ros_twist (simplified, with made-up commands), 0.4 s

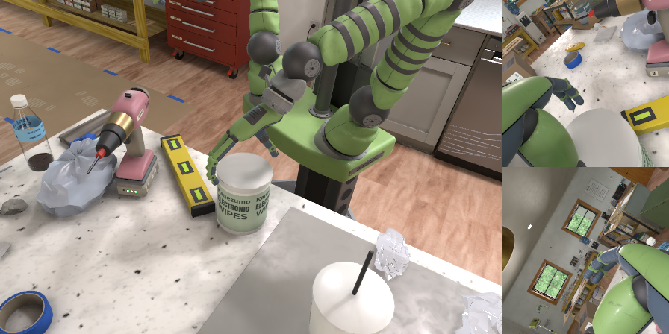R 473 -62 409, 41 91 9, 91 -41 0, 118, tips 15 -28 141, 23 110 144, 6 110 144. L 562 268 158, 0 0 -100, -100 9 0, 118, tips 15 39 135, 23 -121 137, 6 -121 137. Camera 1000 760 717, -52 -56 -65, -77 64 6

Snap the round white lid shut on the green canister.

right_twist: {linear: {x: 0.000, y: 0.000, z: 0.000}, angular: {x: 0.00, y: 0.00, z: 0.00}}
right_gripper: {position: 0.118}
right_thumb: {thumb_x: 0.000, thumb_y: 0.000, thumb_z: 0.000}
right_index: {index_x: 0.000, index_y: 0.000, index_z: 0.000}
right_middle: {middle_x: 0.000, middle_y: 0.000, middle_z: 0.000}
left_twist: {linear: {x: -0.077, y: -0.006, z: 0.136}, angular: {x: 0.03, y: -0.50, z: 0.00}}
left_gripper: {position: 0.118}
left_thumb: {thumb_x: 0.000, thumb_y: 0.000, thumb_z: 0.000}
left_index: {index_x: 0.000, index_y: 0.000, index_z: 0.000}
left_middle: {middle_x: 0.000, middle_y: 0.000, middle_z: 0.000}
